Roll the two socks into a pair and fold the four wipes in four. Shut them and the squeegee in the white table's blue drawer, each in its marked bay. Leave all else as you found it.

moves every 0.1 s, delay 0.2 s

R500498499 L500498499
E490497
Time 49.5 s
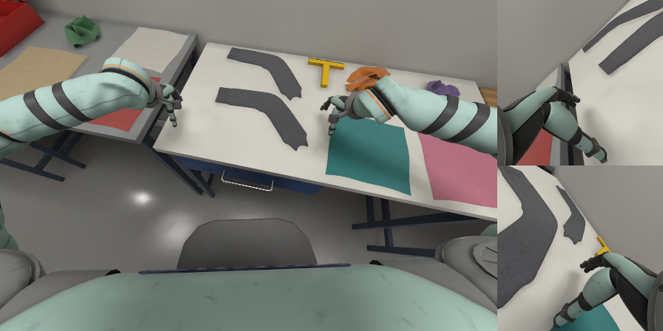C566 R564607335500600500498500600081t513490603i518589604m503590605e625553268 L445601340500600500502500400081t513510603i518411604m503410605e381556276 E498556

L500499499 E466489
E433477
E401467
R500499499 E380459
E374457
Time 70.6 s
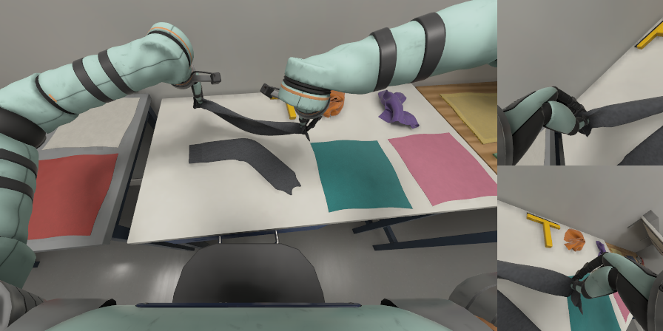C560 R537583327500600500572500570000t516538603i518550606m502540602e587512292 L463583352500600500516500401000t515462602i518451605m506454604e401549295 E500550

hold
R500499499
L501498500
R500499499
hold
hold
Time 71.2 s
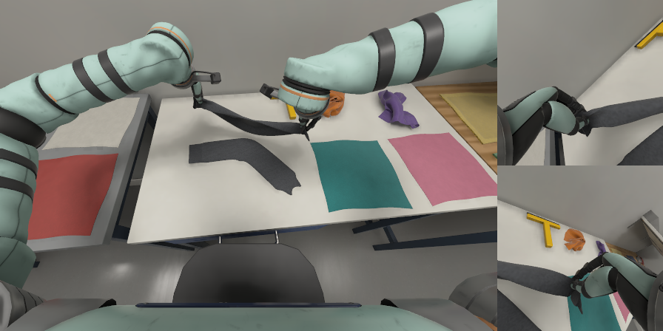C560 R537583327500600500572500570000t516539603i518550606m502540602e587512292 L463583353500600500516500401000t515462602i518451605m506454604e401549295 E500550

R500504499498500498500 L500504499
R499509499496500496500 L500510498
R498513499494500494500 L499514498
R498515498493500493500 L499515497
R498514493494500494500 L498513492
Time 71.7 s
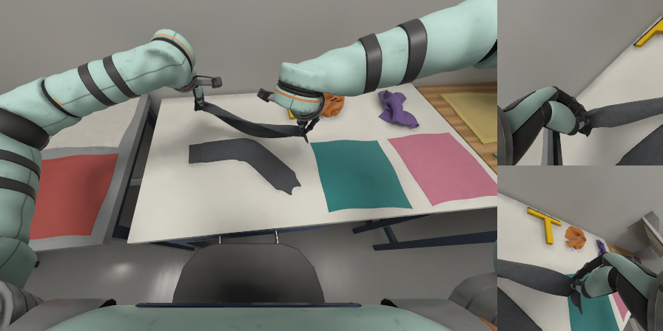C560 R537587327504600496572500569000t516539603i518550606m502540602e585513294 L463587353500600500516500401000t515462602i518451605m506454604e401550295 E500550

R497512488495500495500 L496511488
R496510483496500496500 L495509484
R495510481496500496500 L495509481
R495510482495500495500 L495509482
R495510483495500495500 L495510483
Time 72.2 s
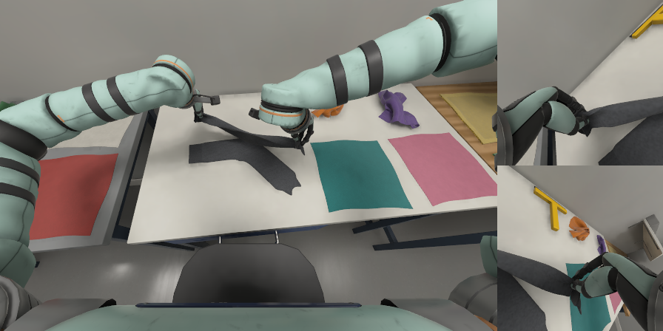C560 R535594321514598485572500570000t516539603i518550606m502540602e577515298 L462594347500600500516500401000t515462602i518451605m506454604e398554292 E500550

R495510483496500496500 L495511484
R496511484496500497500 L495511484
R496511484496500497500 L496510485
R496512485496500497500 L496511485
R496513485497500497500 L496512485
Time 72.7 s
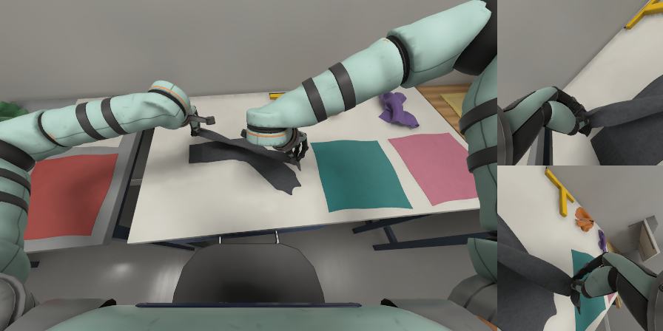C560 R533601312522595477572500570000t516539603i518550606m502540602e570519301 L458601338500600500516500401000t515462602i518451605m506454604e393557287 E500550

R497513486498500498500 L496512486
R497513487498500499500 L496513487
R497513488 L497513488
R498511491500500500500e496514503 L498511490
R498507493e497511502 L499507493
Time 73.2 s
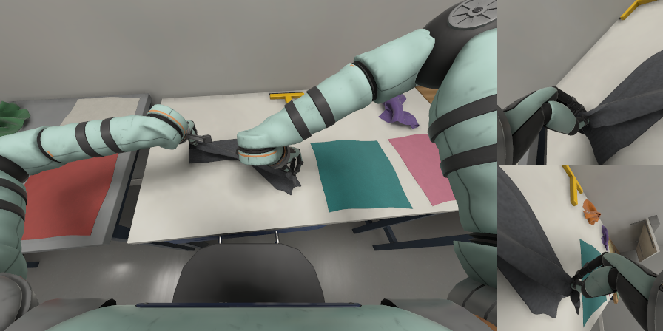C560 R531609304526593473572500570000t516539603i518550606m502540602e563525303 L456608331500600500516500401000t515462602i518451605m506454604e389560283 E500550

R499503496e499506501 L500503496
hold
hold
hold
hold
R501500499503500503500 L501500499
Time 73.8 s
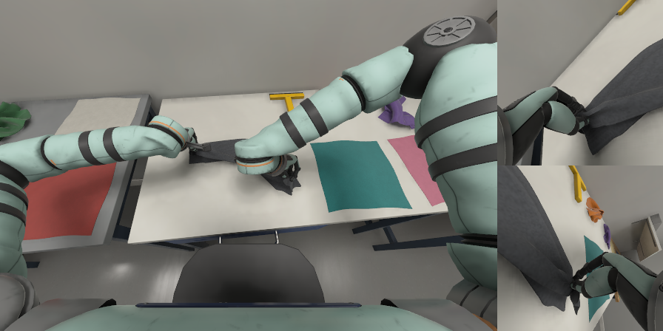C560 R530612302526593473572500570000t516539603i518550606m502540602e562529304 L455612329500600500516500401000t515462602i518451605m506454604e388563282 E500550

R501502500507500506500 L501502499
R501504500510500508500 L501504499
R501506500511500510500 L501506499
R501507499512500511500 L500506500
R501506500512500511500e505501499 L500506500
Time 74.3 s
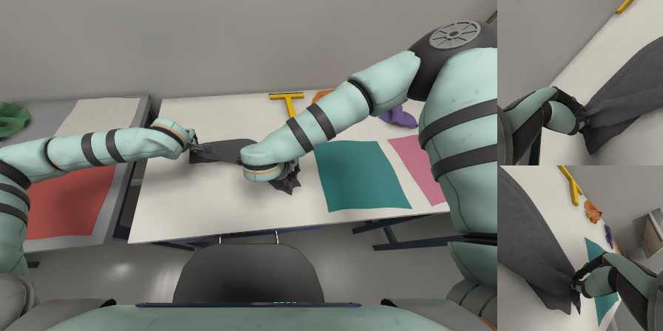C560 R529614303517597484572499570000t516539603i518550606m502540602e565531304 L455614329500600500516500401000t515462602i518451605m506454604e388564282 E500550

R500505500510500509500e502496500 L501504499
R500503499507500506500e500499500 L500502499
L500501499
hold
hold
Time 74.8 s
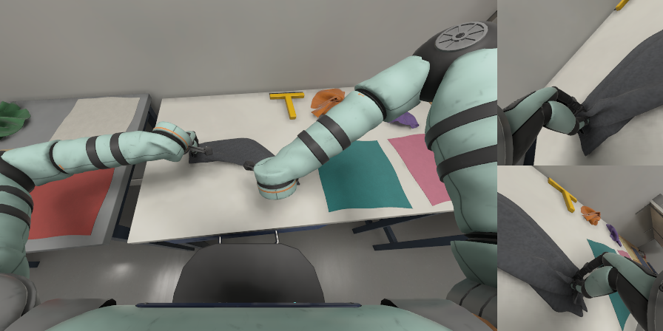C560 R529617304501600501572498569000t516539603i518550606m502540602e568531304 L455617330500600500516500401000t515462602i518451605m506454604e388565281 E500550

hold
Rt501524486i498477489m502496498 Lt502478488i498520491m498508496
Rt498507497i499488496m501502501 Lt499494498i499510497m498503499
Rt497493501i499497499m500507503 Lt498506502i499502500m498498501
Rt496491501i499498499m500508503 Lt497507502i499500500
Rt496491502m501508503 Lt497507502m499497501
Rt496492501i500499499m501506502 Lt498506501m499498501
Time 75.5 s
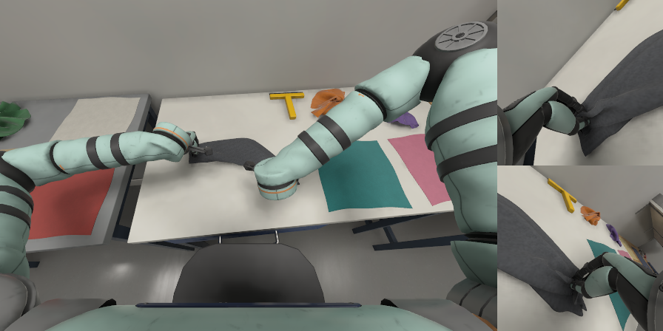C560 R529617304501600501572498569000t516538603i518550606m503542603e567531304 L455617330500600500516500401000t515464603i518452606m504454605e388566281 E500550

hold
Rt498492500i500502499m501506500 Lt499506501i499497500m500496501
Rt499492501i500503500 Lt499505500
Lt499505500i500497500m500496500
Rm500502501 Lt500503500i500497500m500496500
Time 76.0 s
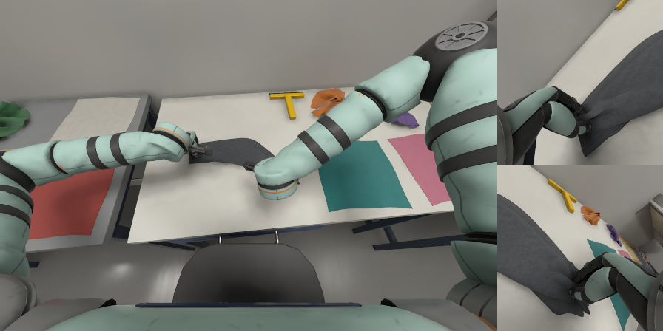C560 R529617304501600501572498569007t512529604i518548605m504550606e568531304 L455617330500600500516500401007t512471605i518452605m503452605e388566281 E500550

Rt501504499i500499500m499499500
Rt502512497i500495499m499496499
Rt503518495i499491497m499494498 Lt501495499i500501500m500501500
Rt502514495m500495498 Lt502488497i500505499m500503499
Rt501508497 Lt502483494i500509497m500505498
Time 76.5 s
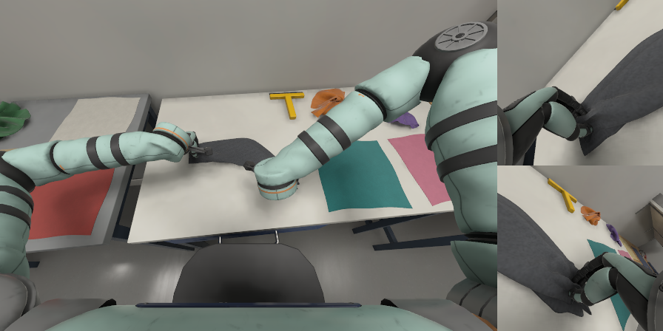C560 R529617304501600501572498569008t512529604i518548605m504552605e568531304 L455617330500600500516500401014t512475605i517449605m503448605e388566281 E500550

Rt501505499i500496499m500498500 Lt502485495i500509497
Rt501503499i501497499m500499500 Lt501490496i500507497
Rt501501500i501499500m500500501 Lt500495498i500504498m500501500
Rt500496500i500503500m500502500 Lt500502500i500499500m500498501
Rt500493502i500506501m500503501 Lt499508502i500495501m500496502
Rt500492502m500504501 Lt499509502m500495501
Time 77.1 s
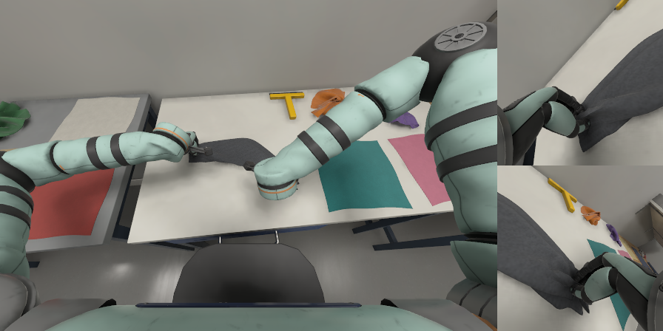C560 R529617304502600501572498569003t513533603i518547605m503550605e567531304 L455617329500600500516500401002t513466603i518452604m503451604e388566281 E500550

Rt500493502i500505501 Li500495501m500496501
Rt500493501i500504501m500503500 Lt500505501i500494501m500495501
Rt500491500i500506500m500505500 Lt500503500i500493501m500494501
Rm500505500 Li500494501
Rt500493500i500505500m500504500
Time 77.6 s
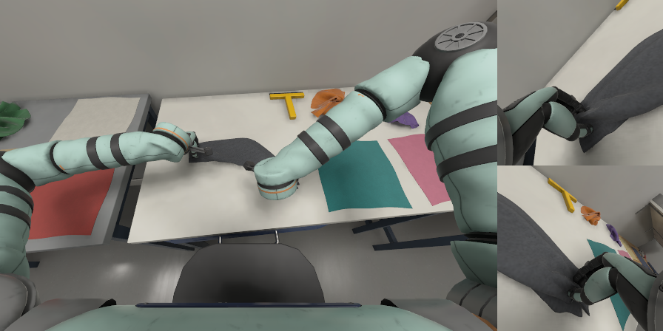C560 R529617304502600501572498569015t513526605i518554606m503554605e567531304 L455617330500600500516500401017t512476605i518446605m503446605e388566281 E500550

Rt500493500i500505500m500505500 Lt500503500i500495500m501496500
Rt500494500i500505500 Li500494500m501496500
Rm500501500 Lm500496500
Rt500499500i500501500
Rt501511498i500493499m500496499 Li500498500
